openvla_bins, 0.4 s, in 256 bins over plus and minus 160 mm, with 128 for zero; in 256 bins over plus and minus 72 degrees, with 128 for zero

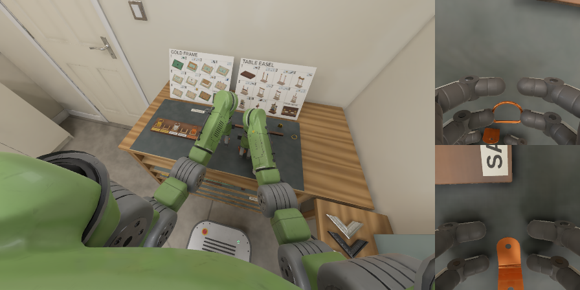R 149 35 791, 0 56 83, -26 80 -54, 36, tips 18 -26 131, 18 26 131, -18 26 130, -18 -26 131. L 32 -27 772, 0 56 83, 14 -82 56, 9, tips 18 15 129, 18 -10 127, -18 -20 131, -18 21 131. Base. Camera 1508, 0 -56 -83

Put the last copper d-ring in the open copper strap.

153 122 107 128 128 128 22 128 138 128 128 117 128 128 117 128 128 139 128 148 137 125 128 131 133 22 128 128 128 128 127 128 128 127 128 128 129 128 128 128 128
